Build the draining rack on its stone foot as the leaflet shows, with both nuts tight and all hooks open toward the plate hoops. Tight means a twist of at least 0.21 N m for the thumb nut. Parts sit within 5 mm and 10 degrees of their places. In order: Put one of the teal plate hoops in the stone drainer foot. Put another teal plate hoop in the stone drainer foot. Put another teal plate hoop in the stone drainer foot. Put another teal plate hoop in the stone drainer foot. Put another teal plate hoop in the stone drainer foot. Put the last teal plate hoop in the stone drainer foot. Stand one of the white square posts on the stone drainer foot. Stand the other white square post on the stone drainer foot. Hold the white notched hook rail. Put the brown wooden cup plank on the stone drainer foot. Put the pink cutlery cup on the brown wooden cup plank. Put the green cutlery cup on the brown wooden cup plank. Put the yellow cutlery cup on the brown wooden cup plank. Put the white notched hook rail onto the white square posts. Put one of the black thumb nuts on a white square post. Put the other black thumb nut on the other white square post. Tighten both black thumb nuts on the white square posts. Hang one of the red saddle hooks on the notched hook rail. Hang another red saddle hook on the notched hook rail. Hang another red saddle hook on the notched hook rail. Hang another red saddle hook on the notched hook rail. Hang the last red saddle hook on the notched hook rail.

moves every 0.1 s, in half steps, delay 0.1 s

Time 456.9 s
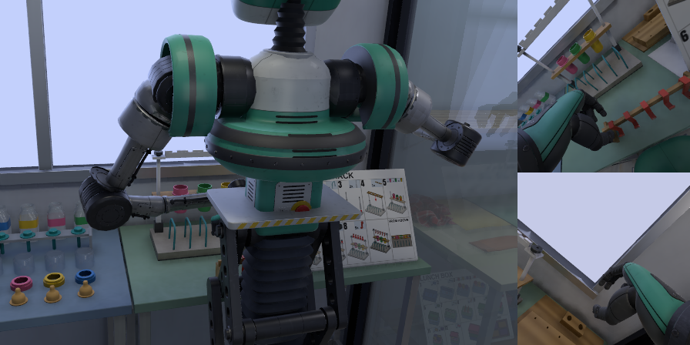C518 R554587649480591536455458579038t515520624i524573626m507573625r491540566l479539560e628567547 L491655559499600501533501406018t515477625i515431626m506457574r490460566l478461559e427597490

hold
hold
hold
hold
hold
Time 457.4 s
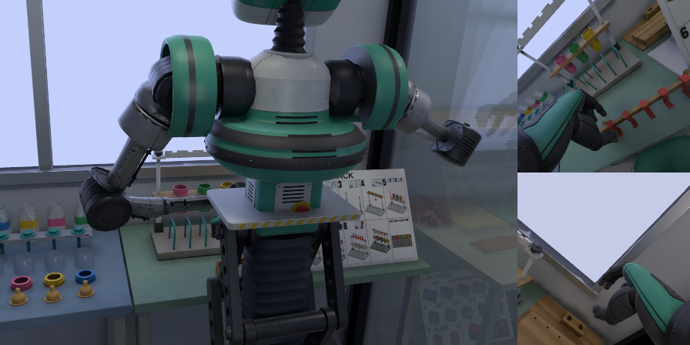C518 R554587649480591536455458579038t515520624i524573626m507573625r491540566l479539560e628567547 L491655559499600501533501406018t515477625i515431626m506457574r490460566l478461559e427597490

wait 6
L498504501
L493510502499502502500
L491518504499504502500
L491526504501506502500t500499500
L491528502
